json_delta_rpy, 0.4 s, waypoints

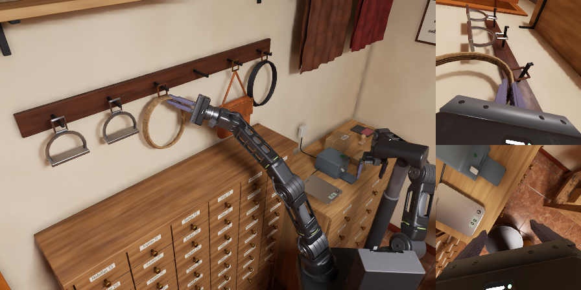R 549 -198 1068, 0 0 -100, 0 -100 0, 110. L 239 789 1656, -3 93 37, 31 -35 89, 10. Camera -914 543 2225, 83 5 -56, 5 -100 0

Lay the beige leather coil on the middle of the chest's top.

{"right": {"position": {"x": 0.1, "y": 0.3, "z": 0.0}, "rotation": {"roll": 0.0, "pitch": -0.1, "yaw": 0.0}}, "left": {"position": {"x": -4.8, "y": -5.2, "z": 14.6}, "grip": 0.01}}
